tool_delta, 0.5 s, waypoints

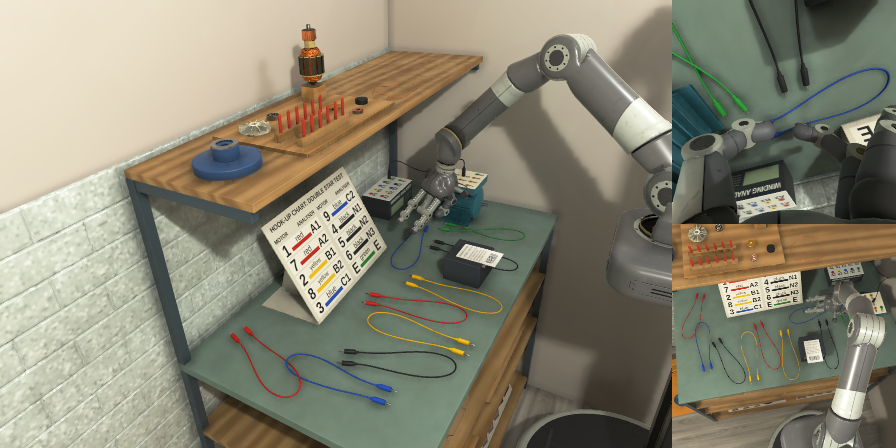R 265 828 1460, -16 99 6, -78 -9 -62, 21, tips 0 -23 158, 30 124 158, 0 21 160, -30 125 157. Base. Camera 910, -3 49 87, 100 6 0

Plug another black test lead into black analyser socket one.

R536501524501519462499t500500500i500501499m500500500r500500500 B500500500
